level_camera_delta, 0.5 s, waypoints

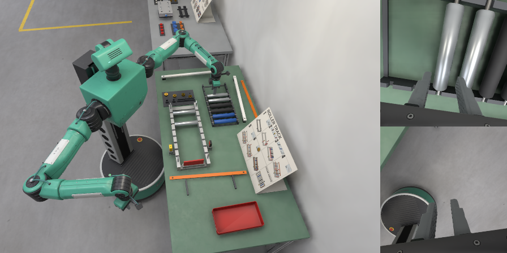R -248 1157 414, 0 100 0, -51 0 -86, 22. L 212 1272 1305, 0 100 0, 15 0 -99, 39. Base. Camera 1350, 2 80 61, 100 -3 0

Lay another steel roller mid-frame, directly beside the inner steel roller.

R500500500500500500500 L534548506500500500500 B500500500
